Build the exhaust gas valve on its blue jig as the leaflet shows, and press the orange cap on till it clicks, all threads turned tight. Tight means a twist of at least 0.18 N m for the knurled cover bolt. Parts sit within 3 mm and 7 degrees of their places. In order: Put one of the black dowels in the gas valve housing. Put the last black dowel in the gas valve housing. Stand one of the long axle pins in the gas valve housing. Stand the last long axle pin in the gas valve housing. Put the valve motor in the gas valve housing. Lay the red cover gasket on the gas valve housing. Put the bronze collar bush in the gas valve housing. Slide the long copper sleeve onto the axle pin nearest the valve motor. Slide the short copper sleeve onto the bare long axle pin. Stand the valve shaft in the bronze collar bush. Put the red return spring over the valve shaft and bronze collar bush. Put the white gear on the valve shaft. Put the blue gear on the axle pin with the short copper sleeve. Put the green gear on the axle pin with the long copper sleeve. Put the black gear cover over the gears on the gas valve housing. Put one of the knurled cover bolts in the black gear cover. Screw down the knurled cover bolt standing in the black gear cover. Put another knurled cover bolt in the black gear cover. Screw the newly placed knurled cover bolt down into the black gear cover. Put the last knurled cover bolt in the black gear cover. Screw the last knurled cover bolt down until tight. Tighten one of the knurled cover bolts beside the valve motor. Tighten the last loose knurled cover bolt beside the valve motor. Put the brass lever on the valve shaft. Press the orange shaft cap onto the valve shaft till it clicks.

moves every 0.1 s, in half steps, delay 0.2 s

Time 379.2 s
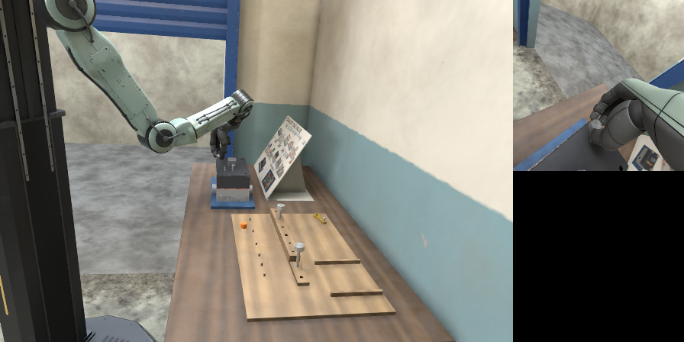C519 R471601591500600499453501588016t519538649i531572650m508573650r487549576e428566515

R499500502501580498500t502516495m499493497r500500497
R500500500501576498500i498492497r500501497
R500498500501572498500r500501497
R500498500500572500500r500501497
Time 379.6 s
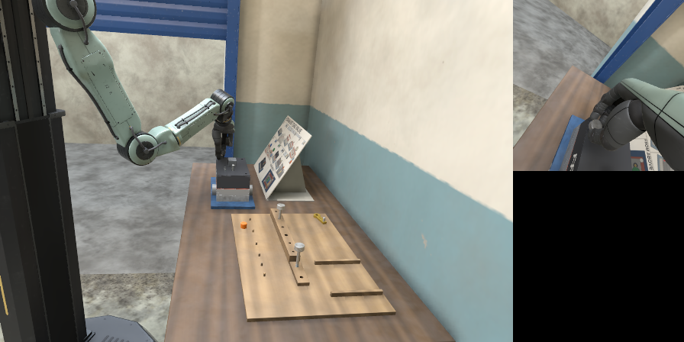C519 R470601591500600499513501599016t519538649i531572650m508573649r487549572e415575506

R500498500500572500500
R500498500499570497500i499491497r500501498
R500498500499570497500
R500498500501572498500
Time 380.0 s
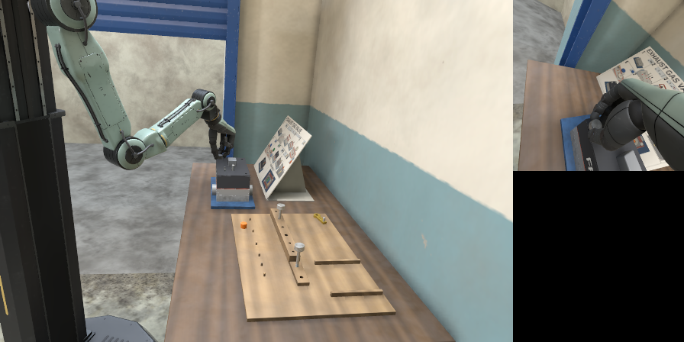C519 R470601591499600500563501578016t519538649i531572650m508573649r487550569e406578503

R502498501500572500500r500501499
R502498501498572499500
R500498500498576499500
R500498500498580499500
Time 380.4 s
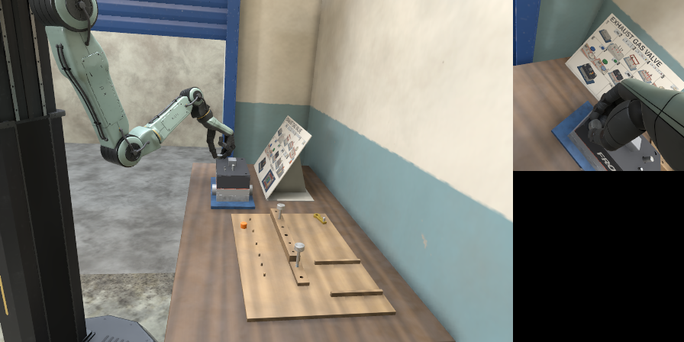C519 R470601591500600500594500534015t519538649i532572650m508573649r487551567e403577507

R500498500500582500500
R500498500499584502500
R501498498497560501500
R501498498497526501500
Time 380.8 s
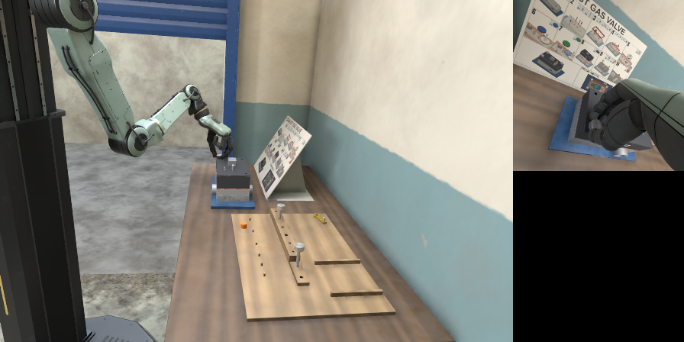C519 R470601591500600501596500474015t519538648i532572650m508573649r487551567e404573519

hold
hold
R501498498500498500500t502511497i498494498m500496498
R501498498500496500500t500503500i500499500m500499500
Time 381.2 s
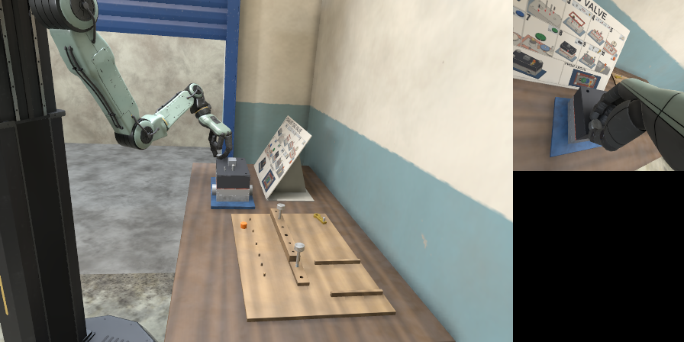C519 R470601591500600500589500455015t519538648i532572650m508573649r487551567e407569526

R501498498500494500500t499500500i500501500m500501500
R501498498500486500500t500500499
R498500499499458502500t500500499i500501500m500501500
R498502499499430502500t500500499i500501500m500502500
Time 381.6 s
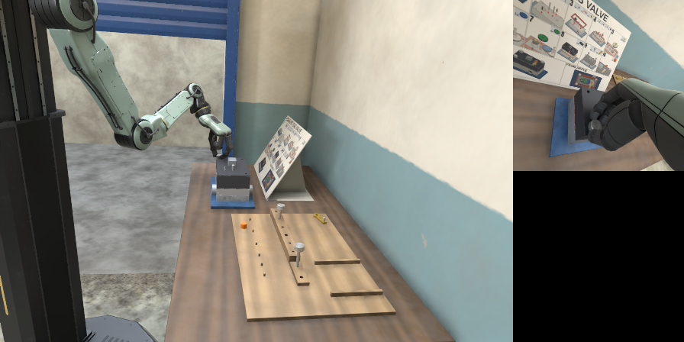C519 R471601591500600500591500459018t519536649i532573650m508574649r487551567e407569526

R499500497500418500500t500497500i500504500m500504500
R501500498503418499500t500494500i500507500m500507500r500498504
R500500500502420501500t501496500i499506500m500505500r500499506
R500500500502424501500r500499506
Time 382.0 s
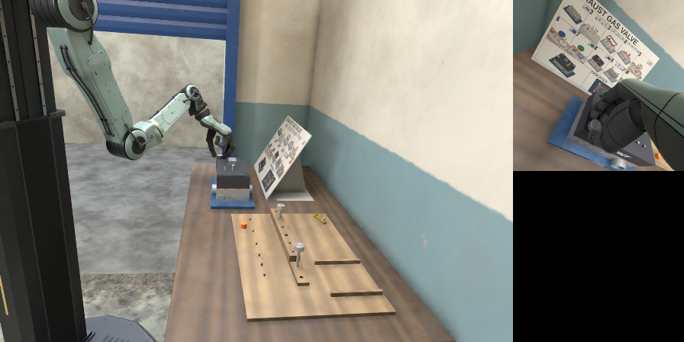C519 R470601591500600499600500509023t519534648i532576650m508577649r487551567e404574516

R500500500502428501500r500499507
R500500500503428499500r500499506
R499500497502428501500r500499505
R501500498502428501500
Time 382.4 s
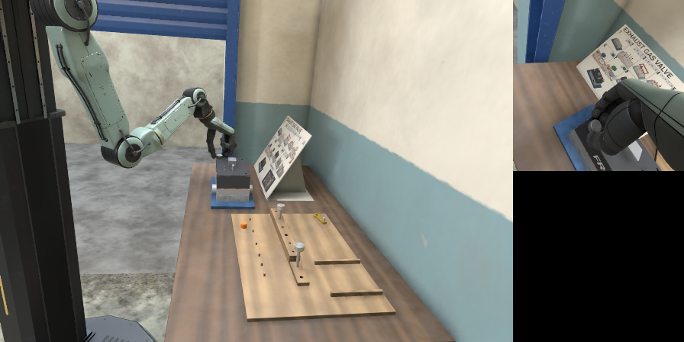C519 R470601591500600499579501561031t519531648i531580650m508581649r487549576e404578506

R500500500502428501500
R500500500502428501500
R500500500501426503500
R502500501501424503500
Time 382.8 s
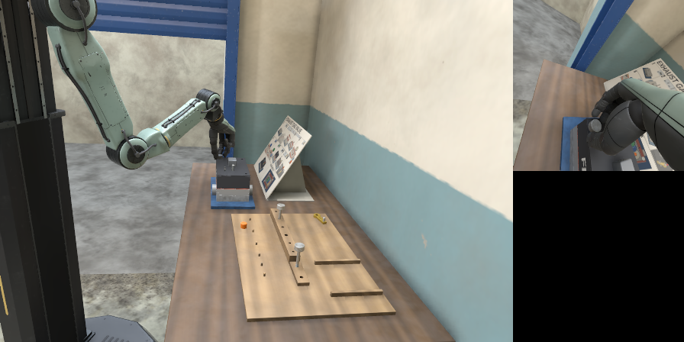C519 R470601591501600499536500593031t520531648i531580650m508581649r487548580e408577504

R502500501501422503500
R500500500499420502500
R500498500499416502500
R500498500501422503500
